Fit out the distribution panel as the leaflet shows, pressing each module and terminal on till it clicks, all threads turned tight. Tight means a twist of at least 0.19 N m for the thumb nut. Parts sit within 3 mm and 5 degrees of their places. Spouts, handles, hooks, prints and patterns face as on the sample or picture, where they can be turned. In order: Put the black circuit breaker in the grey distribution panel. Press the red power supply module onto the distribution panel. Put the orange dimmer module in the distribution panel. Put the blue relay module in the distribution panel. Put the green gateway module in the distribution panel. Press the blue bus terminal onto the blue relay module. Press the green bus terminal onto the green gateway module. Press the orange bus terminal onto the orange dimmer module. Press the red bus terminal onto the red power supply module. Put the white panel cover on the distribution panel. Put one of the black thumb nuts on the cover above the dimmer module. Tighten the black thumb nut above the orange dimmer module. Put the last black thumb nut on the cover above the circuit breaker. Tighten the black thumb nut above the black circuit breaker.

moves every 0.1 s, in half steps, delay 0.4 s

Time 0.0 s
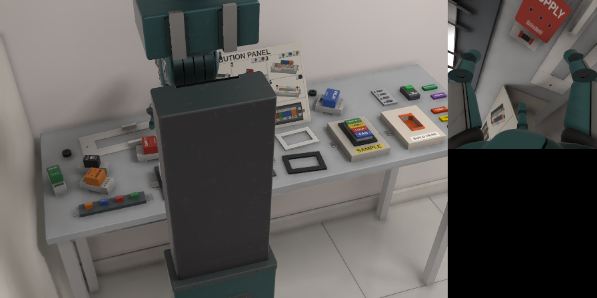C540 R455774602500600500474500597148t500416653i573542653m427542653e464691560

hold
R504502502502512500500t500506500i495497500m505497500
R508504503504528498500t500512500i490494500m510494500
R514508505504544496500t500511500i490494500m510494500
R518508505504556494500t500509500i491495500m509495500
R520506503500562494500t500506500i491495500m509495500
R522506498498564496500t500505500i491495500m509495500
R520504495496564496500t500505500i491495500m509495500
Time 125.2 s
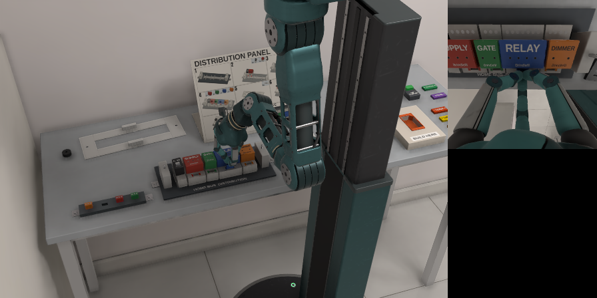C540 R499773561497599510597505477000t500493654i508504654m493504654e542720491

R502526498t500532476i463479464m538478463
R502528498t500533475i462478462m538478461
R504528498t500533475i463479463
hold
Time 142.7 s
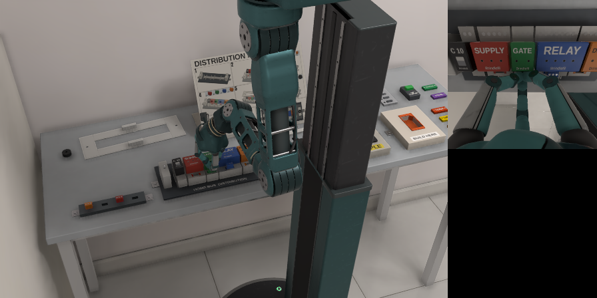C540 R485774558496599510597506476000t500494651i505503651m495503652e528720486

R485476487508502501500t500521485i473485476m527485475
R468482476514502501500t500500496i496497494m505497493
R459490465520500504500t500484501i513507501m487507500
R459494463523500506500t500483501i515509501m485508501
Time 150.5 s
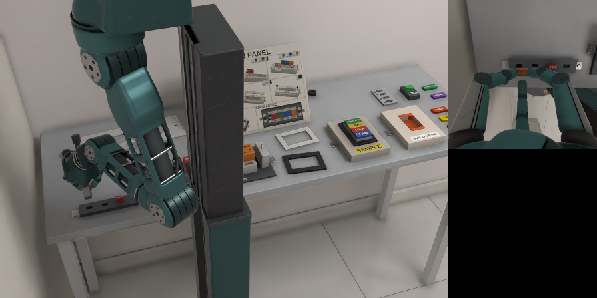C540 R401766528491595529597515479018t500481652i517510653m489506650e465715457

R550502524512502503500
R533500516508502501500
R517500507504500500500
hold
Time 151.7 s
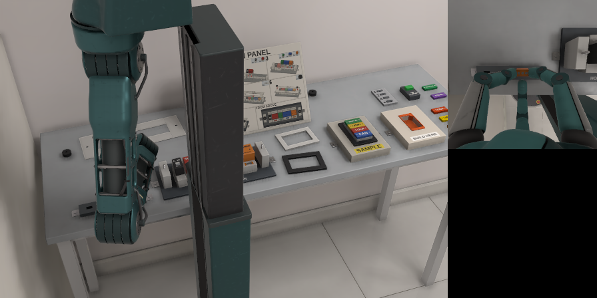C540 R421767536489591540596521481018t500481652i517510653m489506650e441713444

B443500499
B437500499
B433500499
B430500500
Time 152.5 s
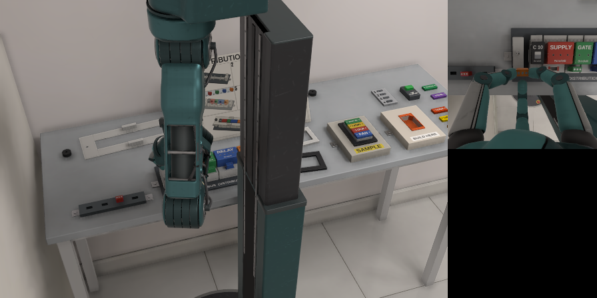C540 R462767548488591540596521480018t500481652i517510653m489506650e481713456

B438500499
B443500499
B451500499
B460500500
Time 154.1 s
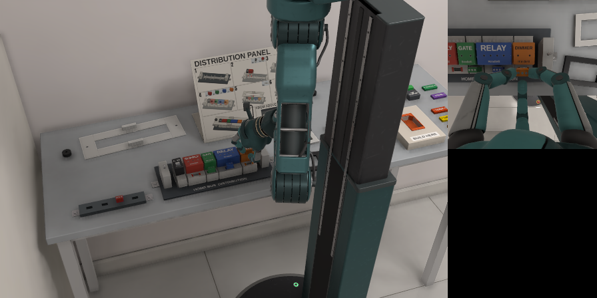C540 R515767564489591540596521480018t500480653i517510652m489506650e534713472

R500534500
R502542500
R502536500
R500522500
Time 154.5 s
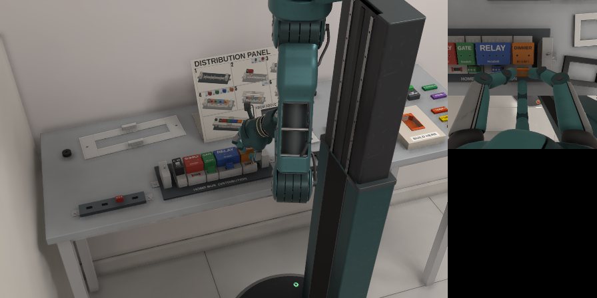C540 R515768564489591540596521480018t500480653i517510652m489506650e534713472

R500508500500500498500
hold
hold
R500504502500498502500
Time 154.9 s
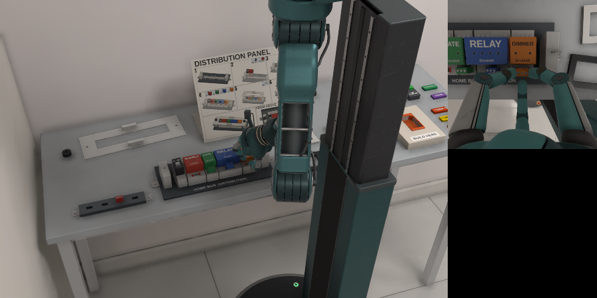C540 R515775564488591540596521480018t500480653i517510652m489506650e533713473

R502508502
hold
hold
hold
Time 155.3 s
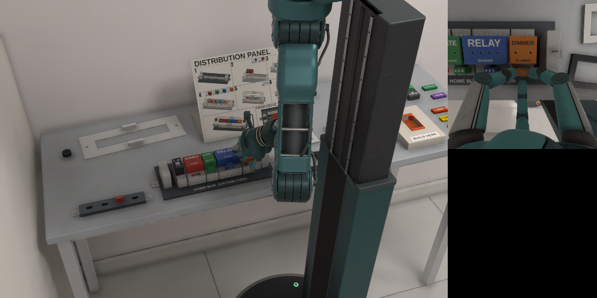C540 R515775564489591540596520481018t500480653i517510652m489506650e534713473

R500502500502498500500
R500506498
R500508498
R500506500
R500504500
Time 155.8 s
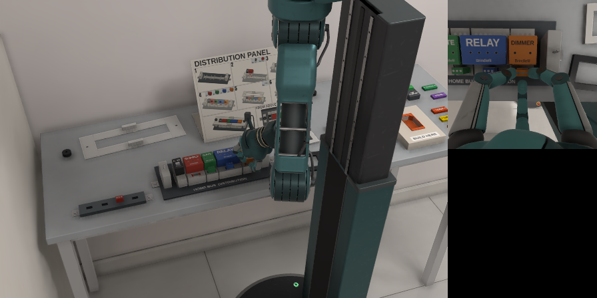C540 R515776564488591540596521481018t500480653i517510652m489506650e533714473

R500504500
R500504500
hold
hold
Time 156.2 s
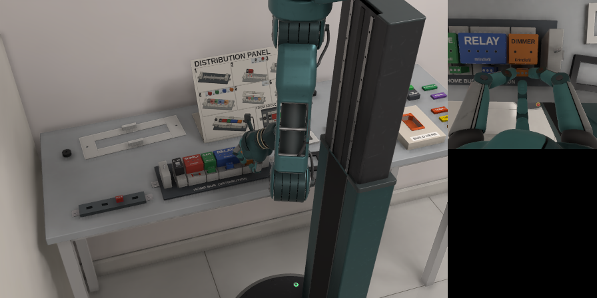C540 R515777564488591540596521482018t500480653i517510652m489506650e532714473

hold
hold
Rt500505498i496497498
R500500496
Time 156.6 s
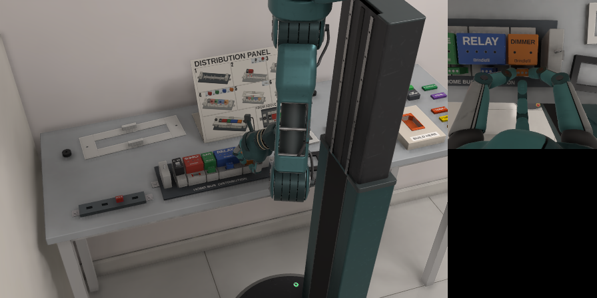C540 R515778564488591541596521482018t500480653i517510652m489506650e532714474

hold
hold
hold
Rt500502499i497498499
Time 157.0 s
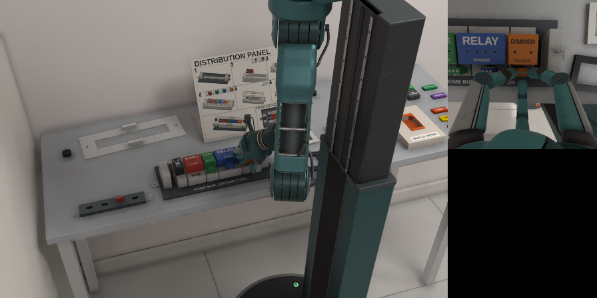C540 R515778564488591540596521482018t500480653i517510652m489506650e532714473

Rt500499500i499500500
Ri501500500m499501500
Rt500498500i502501500m498501500
Rt500498500m497502500
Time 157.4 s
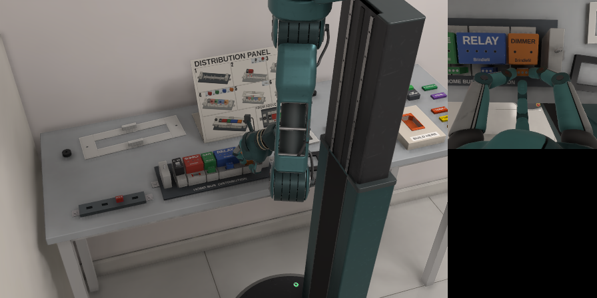C540 R515778564488591540596521482019t500480653i518510652m489506650e532714473

Rt500497500i502501500
Rm495503501
Ri501500500m495503502
R500498502m495503502
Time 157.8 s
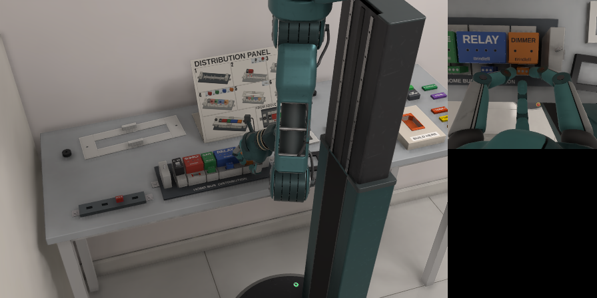C540 R515778563488591540596521482023t500478653i520511653m487507650e532714473

R500492500
R500486502494500496500t500501500m498501501
R498478506481500493500
R497476514467502490500t500506500i495497500m504498500
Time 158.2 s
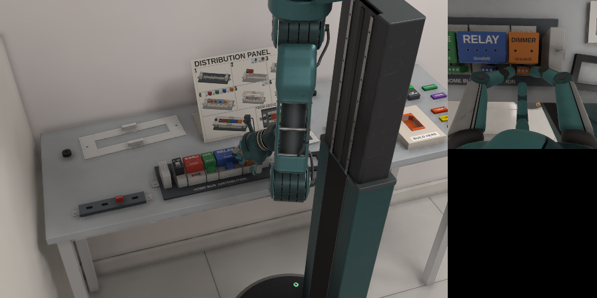C540 R515778563488591540596521482029t500476653i521512653m482510652e532714473

R495480518453502485500
R495486518457502487500t500506500i495497500m505497500
Rt500506500i495497500m504497500
Rt500506500i495497500m504497500
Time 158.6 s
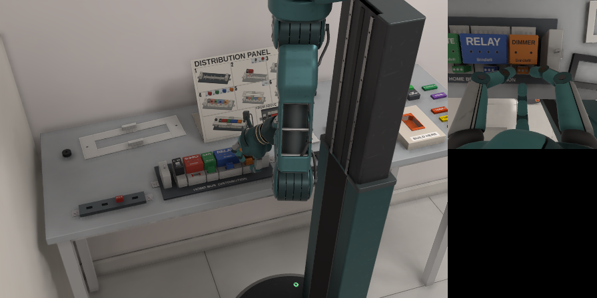C540 R515774564491595529597515480028t500478653i520512653m481511653e536716478

R498500496500500500500t500506500i495497500m505497500
Rt500506500i495497500m505497500
R500500500t500506500i495497500m505497500
Rt500506500i495497500m505497500
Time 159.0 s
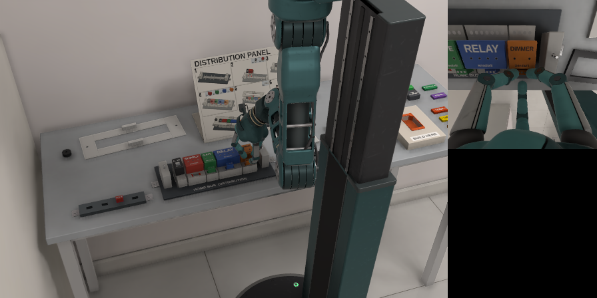C540 R514773566497599511597505477014t500486653i514508653m487508653e538720490

Rt500505499i495497499m505497499
Rt500505497i494497497m506497497
R500500502t500506497i493496496m506496496
hold
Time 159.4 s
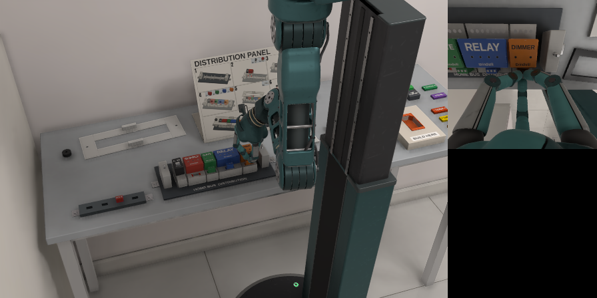C540 R514772566497599511597505477001t500492653i508505653m492505653e538720490

hold
hold
R500504500
R500508500498500500500
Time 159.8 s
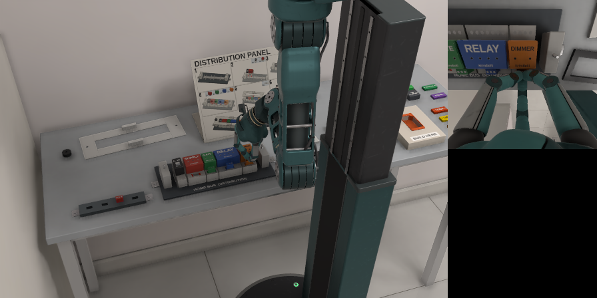C540 R514773566497599511597505477000t500493653i507504653m493504653e538720490

R500512498
R500512500i495497497m505497497
R502516498t500511495i488493493m512493493
R502520498t500522486i474485480m526485480
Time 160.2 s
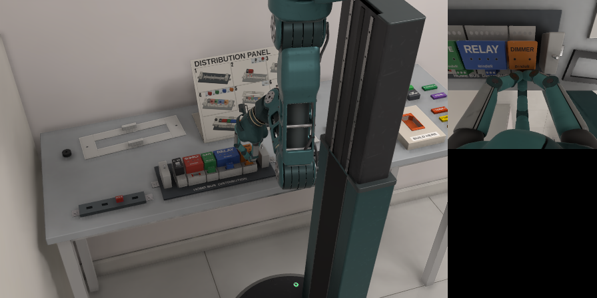C540 R514773566497599510597505477000t500493653i507504653m493504653e538720490

R502526498t500532476i463479464m537479464
R500528500t500533475i463478462m537478462
R502528498
Ri463479463
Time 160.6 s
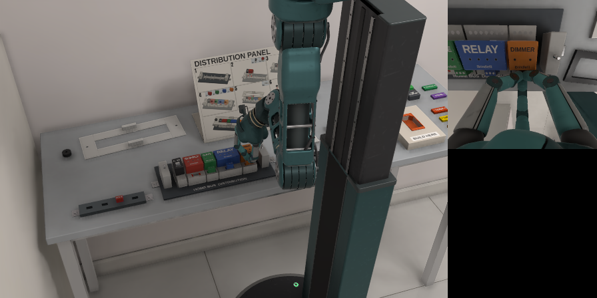C540 R514774566496599511597506477000t500494653i506504652m494504652e538720490

hold
hold
R502516496
R502504496
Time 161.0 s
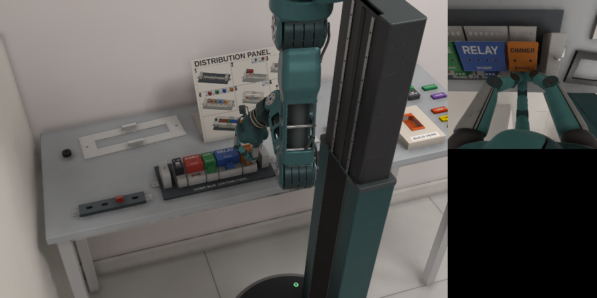C540 R514774566495599511597507477000t500495652i506503652m494503652e538720491

R502492496
R502482496
R500470498
R500468496502500500500t500532476i464479464m536479464
R495474482514500503500t500521484i473485476m526485476
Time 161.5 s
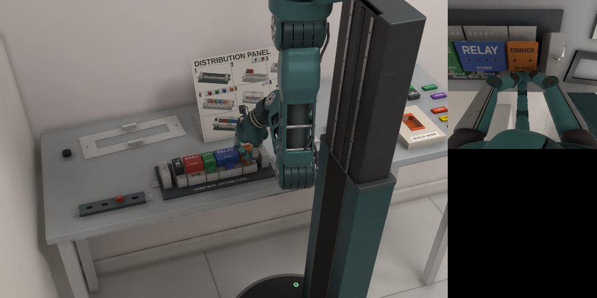C540 R514774566496599510597506477000t500495652i505503652m494503652e538720490

R492484469525500508500t500500495i495497493m505497493
R489490465527500508500t500484500i513507500m487507500
R494494470521502506500t500483501i515508501m485508501
R497498482512500503500
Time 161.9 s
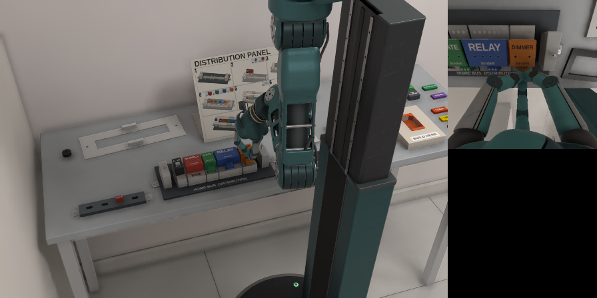C540 R515769566497599511597506477000t500495652i505503652m494503652e538719488

hold
R498500504500500500500
hold
hold
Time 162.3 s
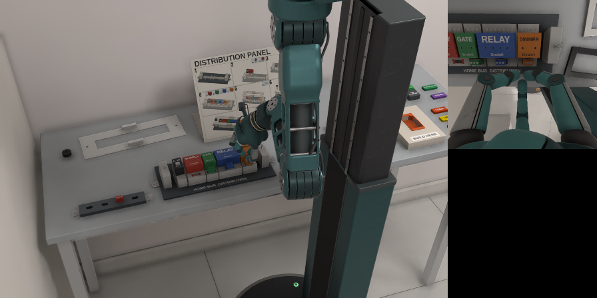C540 R513767559492596527597514478021t500480652i516509651m484509651e540714474

hold
hold
R502500498
R500500498
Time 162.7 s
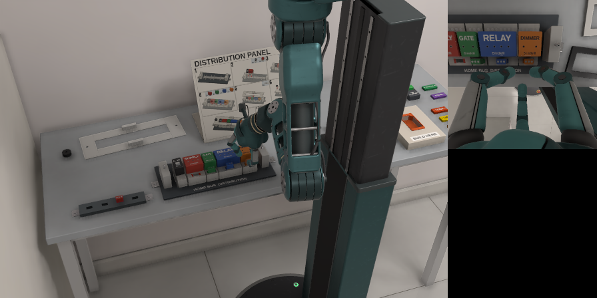C540 R512767560492596528597514478030t500477652i520512652m480512652e540714474

R500500498
hold
hold
B502500500
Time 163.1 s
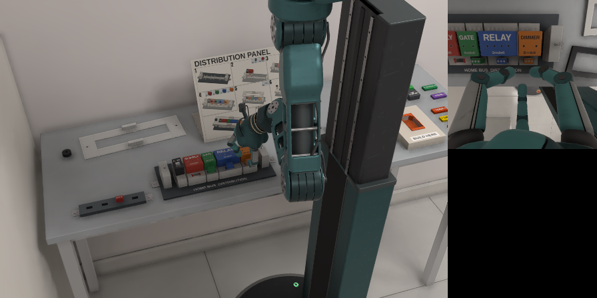C540 R513766559492596528597514478030t500477652i520512652m480512652e540714474

B509500500
B520500500
B531500500
B540500500
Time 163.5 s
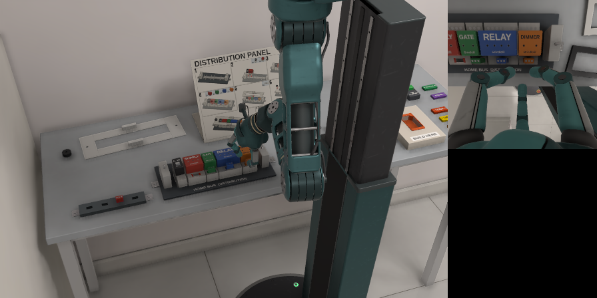C540 R512766559492596528597514478030t500477652i520512652m479512652e540714474

B549500500
B557500501
B563500501
B568500501
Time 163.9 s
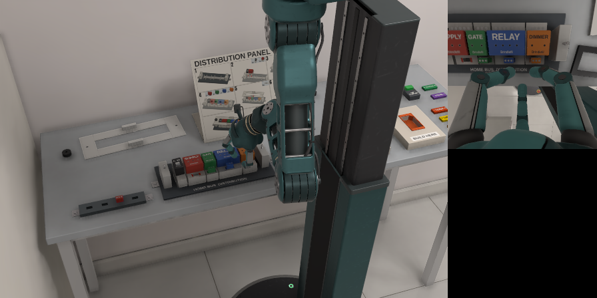C540 R505766557492596528596515478030t500477652i520512652m479512652e529714470

B571500500
B572500500
B572500500
B570500501
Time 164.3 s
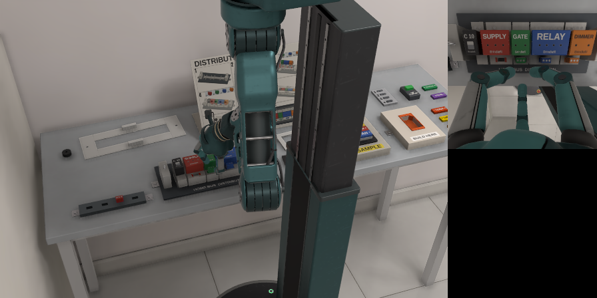C540 R481766550492596528597514478030t500477652i520512652m479512652e505714463

B567500501
B561500501
B555500500
B547500500
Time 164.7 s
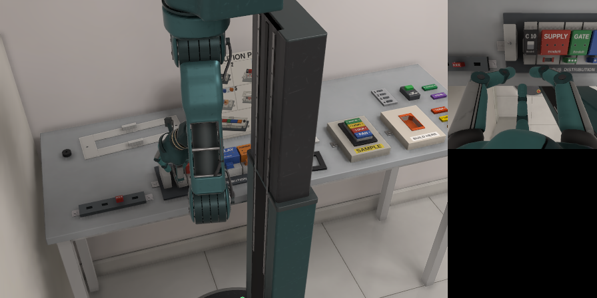C540 R453766542492596528597514478030t500477652i520512652m479512652e477714455

B538500500
B528500500
B518500500
hold
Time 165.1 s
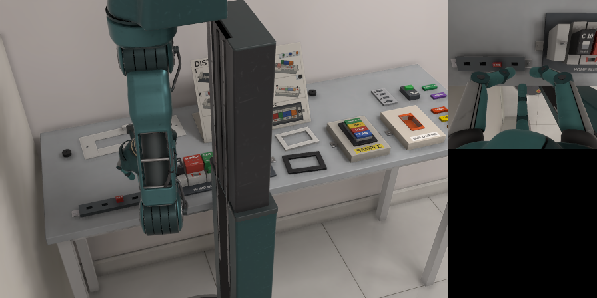C540 R429767535492596528597514479030t500477652i520512652m479512652e455714449

hold
hold
hold
hold
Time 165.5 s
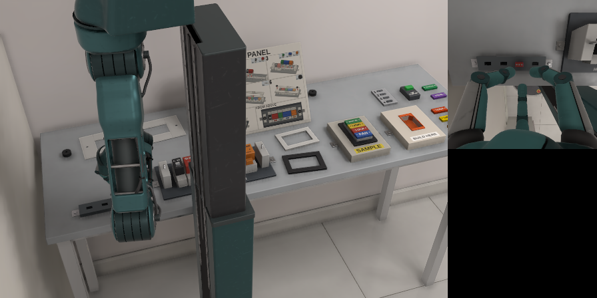C540 R419767532492596528597514479030t500477652i520512652m479512652e447714446

hold
R496514500
R498528500
R498544502
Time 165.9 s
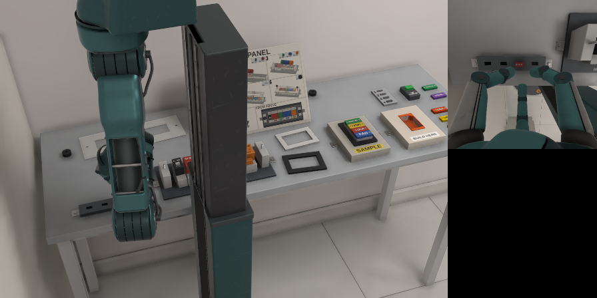C540 R420766532492596528597514479030t500477652i520512652m479512652e447714446

R496552502
R494548502502502500500
R494534500
R498518500
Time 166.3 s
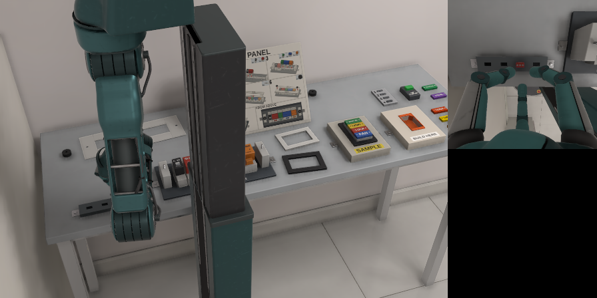C540 R419770532492596528597514479030t500477652i520512652m479512652e448714447

hold
hold
hold
hold
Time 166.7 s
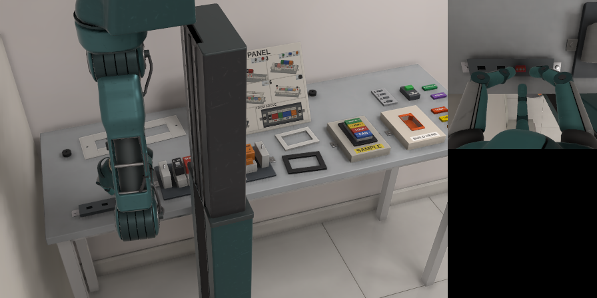C540 R418779532492596528596514478030t500477652i520512652m479512652e449714448

hold
R498500502
hold
hold
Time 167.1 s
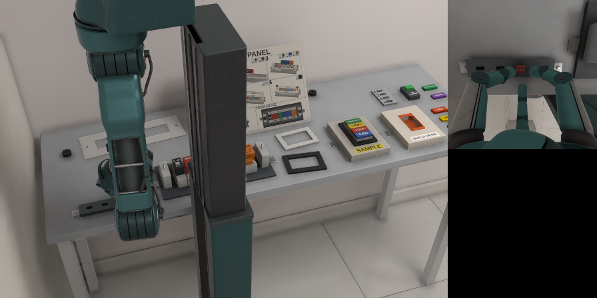C540 R418779532492596528596514478030t500477652i520512652m479512652e449714448

hold
R498512498
R496524496498498500500
R496528496
R498524500500500500500
R500516500
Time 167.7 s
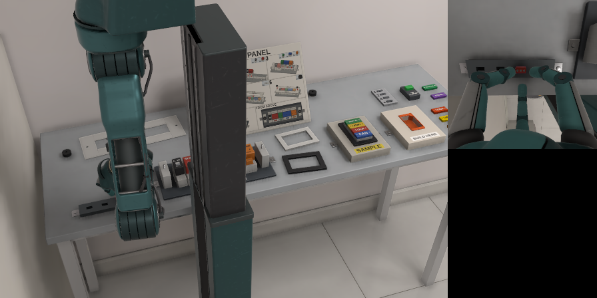C540 R418779533492596528596514478030t500477652i520512652m479512652e449715448

hold
hold
hold
Rt500505500i496498500m504498500
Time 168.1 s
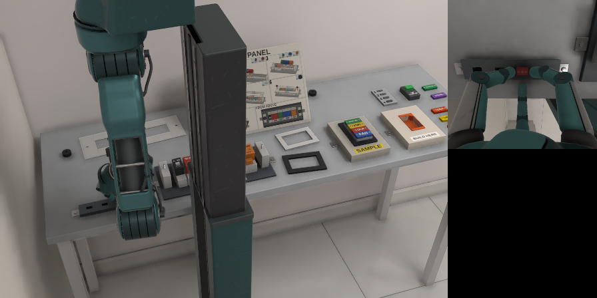C540 R417785532492596528597514478030t500477652i520512652m479512652e449715449

hold
Rt500505500m504498500
Rt500500499i501500500m504498500
Rt500503498i496498498m503498498
Rt500505498i494496497m504498498
